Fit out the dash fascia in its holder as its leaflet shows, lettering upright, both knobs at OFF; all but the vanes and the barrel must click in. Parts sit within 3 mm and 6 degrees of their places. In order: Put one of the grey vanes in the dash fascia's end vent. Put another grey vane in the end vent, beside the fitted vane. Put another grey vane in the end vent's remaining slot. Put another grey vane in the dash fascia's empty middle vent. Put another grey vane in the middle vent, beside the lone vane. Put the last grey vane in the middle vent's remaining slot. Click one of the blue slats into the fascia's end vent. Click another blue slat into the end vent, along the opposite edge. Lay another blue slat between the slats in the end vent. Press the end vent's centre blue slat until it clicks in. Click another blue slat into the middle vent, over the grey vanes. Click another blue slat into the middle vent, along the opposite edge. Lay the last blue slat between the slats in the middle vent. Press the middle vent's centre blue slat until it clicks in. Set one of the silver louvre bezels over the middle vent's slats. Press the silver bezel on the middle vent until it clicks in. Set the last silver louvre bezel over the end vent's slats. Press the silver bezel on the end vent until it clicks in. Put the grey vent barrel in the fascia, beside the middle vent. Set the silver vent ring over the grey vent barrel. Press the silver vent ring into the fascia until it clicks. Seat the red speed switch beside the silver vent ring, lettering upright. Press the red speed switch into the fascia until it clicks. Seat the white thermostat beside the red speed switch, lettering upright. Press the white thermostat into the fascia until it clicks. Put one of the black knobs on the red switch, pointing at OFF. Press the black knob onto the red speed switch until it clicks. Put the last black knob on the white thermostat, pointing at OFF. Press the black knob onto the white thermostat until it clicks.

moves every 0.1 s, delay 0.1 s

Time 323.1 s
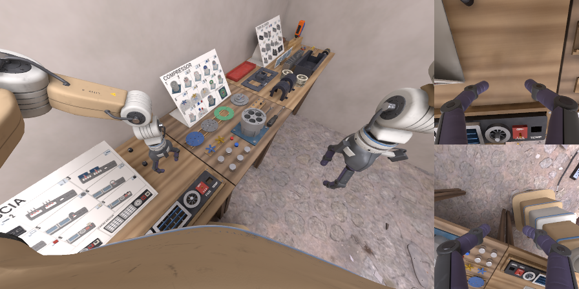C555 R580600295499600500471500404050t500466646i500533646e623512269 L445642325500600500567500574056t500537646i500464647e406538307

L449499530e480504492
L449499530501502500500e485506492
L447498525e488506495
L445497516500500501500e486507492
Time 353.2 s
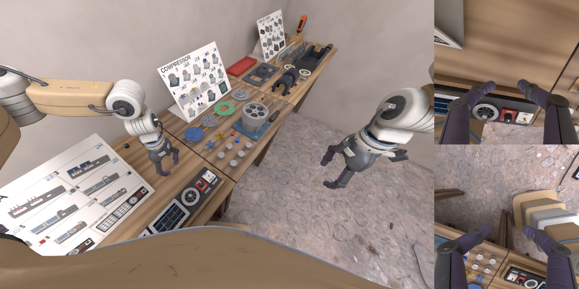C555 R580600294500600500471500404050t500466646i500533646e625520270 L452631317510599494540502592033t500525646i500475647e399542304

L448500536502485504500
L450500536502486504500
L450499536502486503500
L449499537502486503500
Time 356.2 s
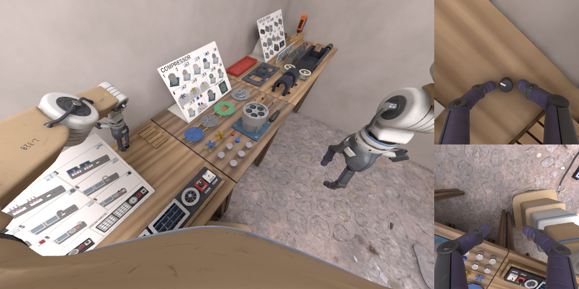C555 R580600294500600500471500404050t500466646i500533646e625520270 L386648355476597498490500599033t500525646i500475647e416559306

L500498497
Lt500494500i500505500
hold
Lt500494500i500505500
Lt500494500i500505500
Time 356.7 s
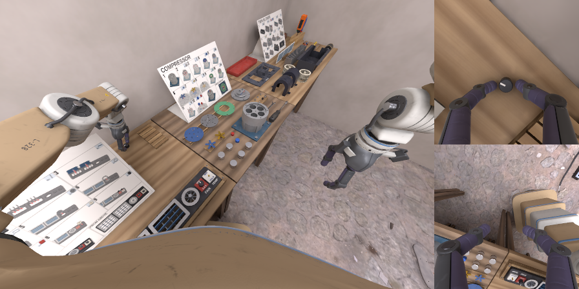C555 R580600294500600500471500404050t500466646i500533646e625520270 L386648355476597498490500599026t500521646i500478647e416559306

Lt500494500i500505500
Lt500497500i500505500
Lt500495498i500509497
Lt500489495i500518493
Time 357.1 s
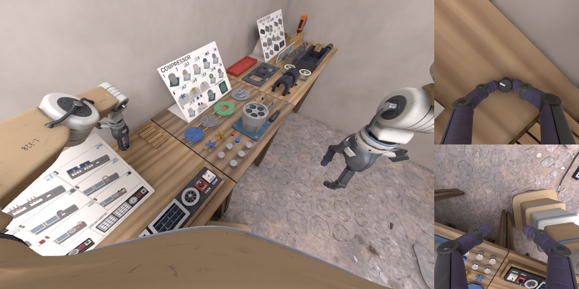C555 R580600294500600500471500404050t500466646i500533646e625520270 L386648355476597498490500599019t500516647i500481647e416559306

Lt500483492i500524488
hold
L500493496t500483493i500524489
L500485496e498492502
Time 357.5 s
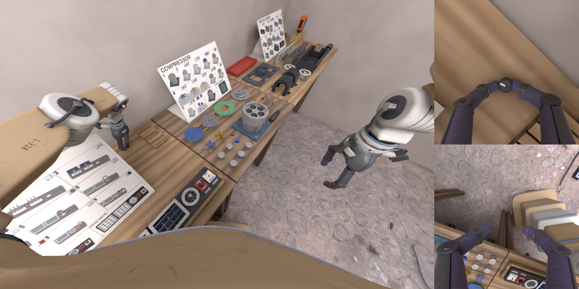C555 R580600294500600500471500404050t500466646i500533646e625520270 L386648355476597498490500599016t500515646i500483646e416559306

L504475497500500498500e490481502
L512465497500500494500
L524463496501501489500
L538469494501503484500
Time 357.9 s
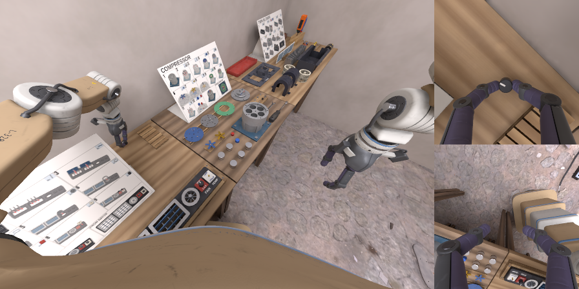C555 R580600294500600500471500404050t500466646i500533646e625520270 L388640355480598498490500599015t500515646i500483646e410551307

L547478488500509484500
L549483479499517489500e477480490
L549485470499523494500e480481491
L550488464499526498500e490483495
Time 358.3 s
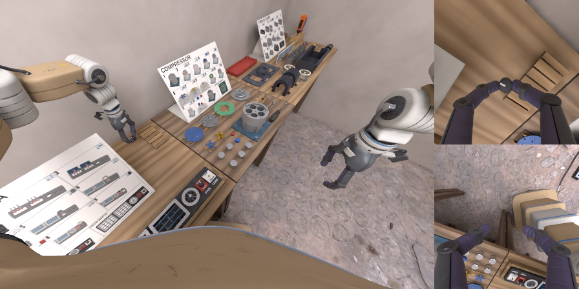C555 R580600294500600500471500404050t500466646i500533646e626520270 L406630352498600501503499600015t500515646i500483646e396540302

L551490465500527499500e500485499
L553494467501529500500e510488504
L554500469502531502500
L555503471503532503500
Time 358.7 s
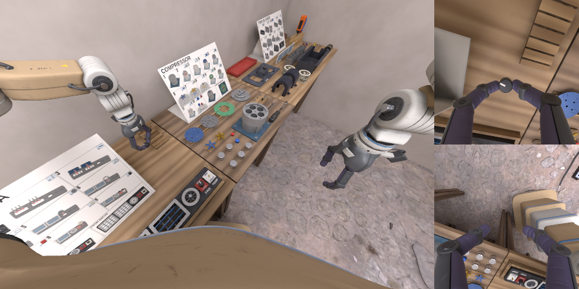C555 R580601295500600500471500404050t500466646i500533646e625520270 L426627339499600503540498592015t500515646i500483646e394534301

L555502473504532502500
L553502474504531502500
L554503473504531502500
L553503474504531502500
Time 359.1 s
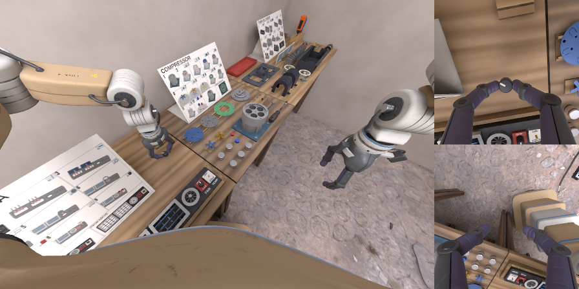C555 R580601294500600500471500404050t500466646i500533646e625520270 L448628328497599510577496564015t500515646i500483646e405534306

L554503474505531502500
L552503475505531503500e552500506
L549503476505529503500
L546502478504527502500
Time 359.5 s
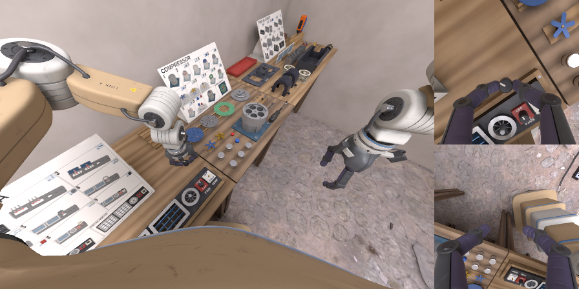C555 R580601294500600500471500404050t500466646i500533646e625520270 L471630318499598517597496524015t500515646i500483646e425535310

L540502480504524501500
L531503484503519501500
L521506489502514501500
L510508494501507500500
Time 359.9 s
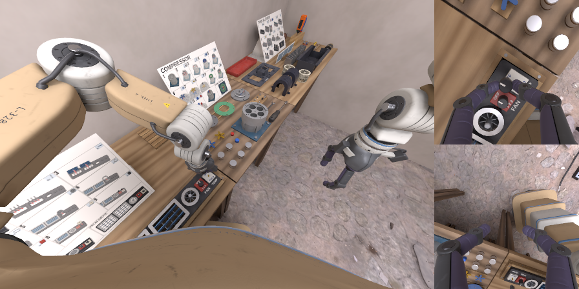C555 R580600295500600500471500404050t500466646i500533646e625520270 L488631311503597522599499489015t500515646i500483646e443536309

L503508497
hold
hold
hold
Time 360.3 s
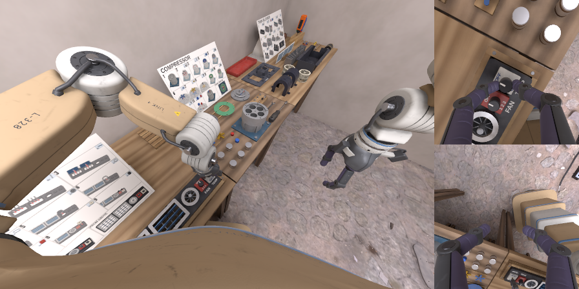C555 R580600295500600500471500404050t500466646i500533646e625520270 L491634309504597523599500483015t500515646i500483646e446538309

L499500500500499499500
L499502500500497499500
L498503499
L499502499
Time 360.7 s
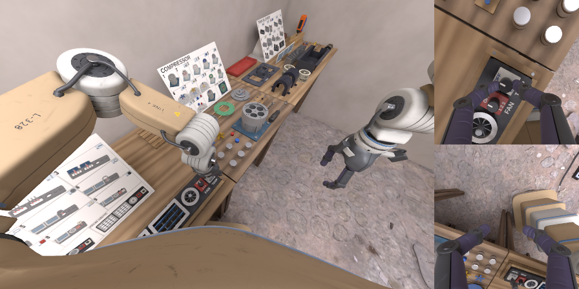C555 R580600295500600500471500404050t500466646i500533646e625520270 L491635309504597523599499486015t500515646i500483646e446539309

L499501499
L499501499
hold
hold
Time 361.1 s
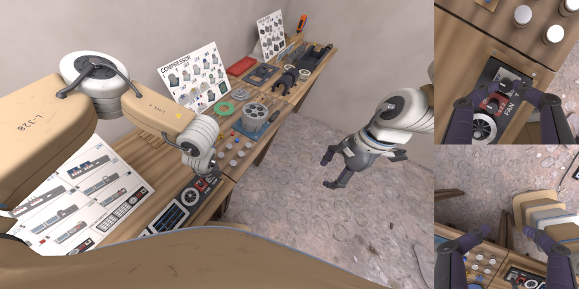C555 R580600295500600500471500404050t500466646i500533646e625520270 L491636309504597523599499486015t500515646i500483646e446540309

hold
L499501499t500491497i500513496
L499503499t500499500i500501500
L499503499t500502500i500498500
Lt500504500i500496500
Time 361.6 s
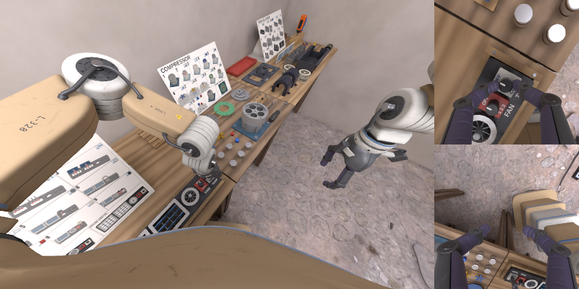C555 R580600295500600500471500404050t500466646i500533646e625520270 L491637309504597523599499486018t500516647i500481647e446541309

Lt500510499i500493499
Li500492500
Lt500505500i500497500
hold
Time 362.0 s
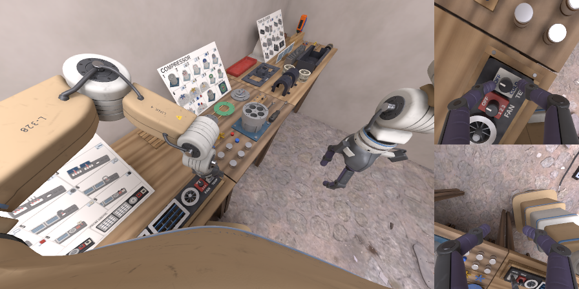C555 R580600295500600500471500404050t500466646i500533646e625520270 L491637309504597523599499486034t500526646i500474646e446541309

L499497499
L499491499
L500485499
L507485497
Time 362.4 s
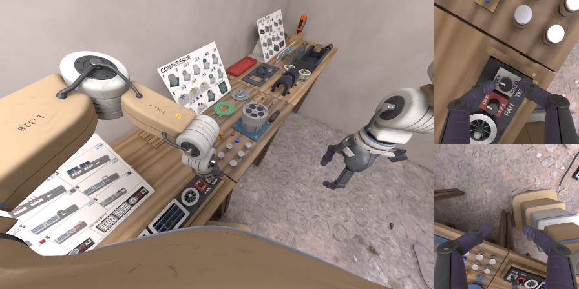C555 R580600295500600500471500404050t500466646i500533646e625520270 L491635309504597523599499486034t500526646i500475646e446540309

L515490496
L515498496
L510502497
L504505498
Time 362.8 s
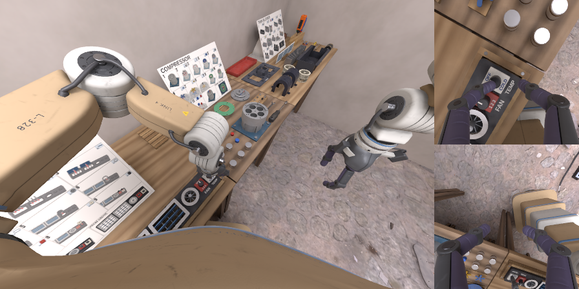C555 R580601295500600500471500404050t500466646i500533646e625520270 L496633308504597523599499486034t500526646i500475646e450538308

L500507499
L499508500
L499509500
L500509499i500498503
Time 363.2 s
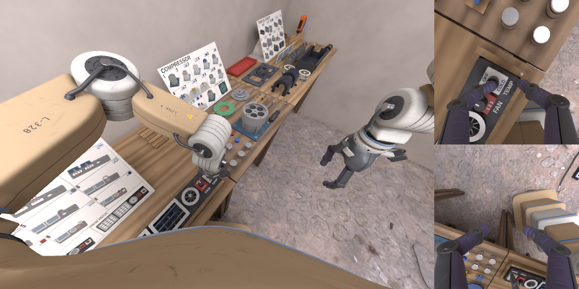C555 R580600295500600500471500404050t500466646i500533646e625520271 L497635309503597523599500486033t500526646i500477644e452540308

L500507499500500499500i500497504
L501500499
L500494499i500496505
L499490499i500497504
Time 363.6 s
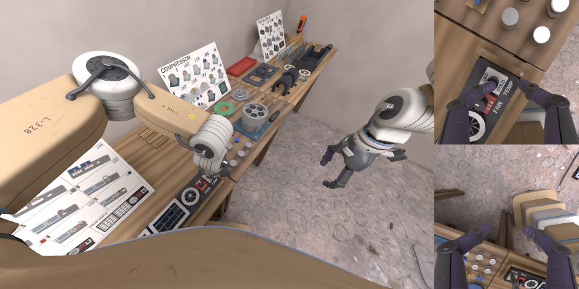C555 R580601295500600500471500404050t500466646i500533646e625520271 L497634308503597523599500486034t500526646i500475646e452539307

L498489499
L499491498i500501499
Li500502498
hold
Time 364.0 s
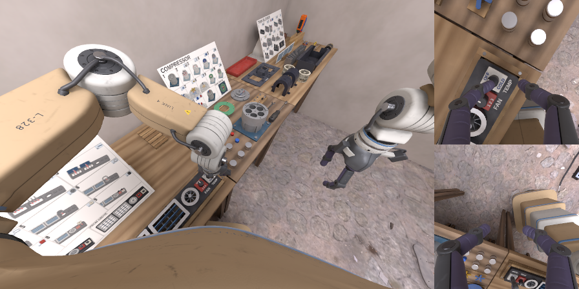C555 R580600295500600500471500404050t500466646i500533646e625520270 L497631308504597523599499486035t500526646i500474648e451537307

L499499500
L499498500t500505500i500495500
L499492500495500501500t500517500i500483500
L498483500490500502500t500517500i500483500
L494473500485500502500e489473501
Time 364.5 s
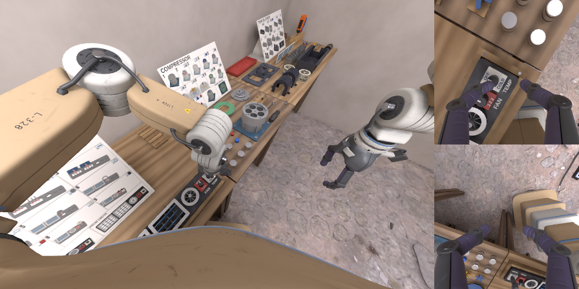C555 R580600295500600500471500404050t500466646i500533646e625520270 L497630308503598521599500486046t500532646i500469647e451536308

L487467500484500502500e484468501
L474462500488500502500e473466501
L461461499e463463499
L453463497e457465496
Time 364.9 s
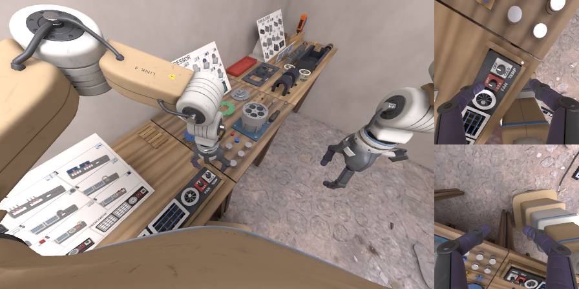C555 R580600294499600500471500404050t500466646i500533646e624520270 L492617308501600502599500486070t500544646i500457647e443524308

L453464497
L458469497
L466475498498500501500
L477483498
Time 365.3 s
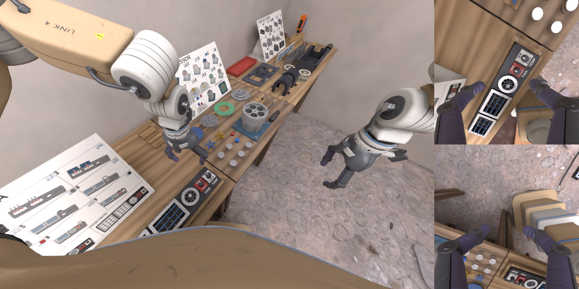C555 R580600294500600500471500404050t500466646i500533646e625520270 L474603308501600501599499486070t500544646i500457647e425512306

L485489498
L492494499
hold
hold
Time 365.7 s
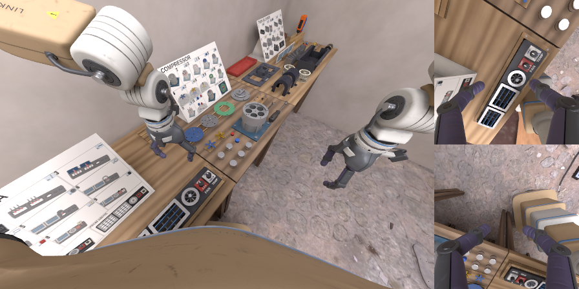C555 R580600295500600500471500404050t500466646i500533646e625520270 L468598307500600500599500486070t500544646i500457647e418509304

hold
hold
hold
hold
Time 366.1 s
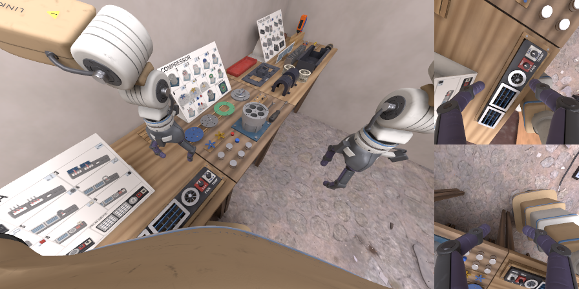C555 R580600295500600500471500404050t500466646i500533646e625520270 L467598307500600500599500486070t500544646i500457647e418509304

hold
hold
hold
hold
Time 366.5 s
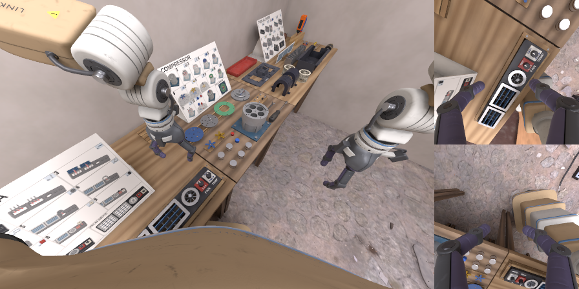C555 R580600295500600500471500404050t500466646i500533646e625520270 L467598307500600500599500486070t500544646i500457647e418509304

done
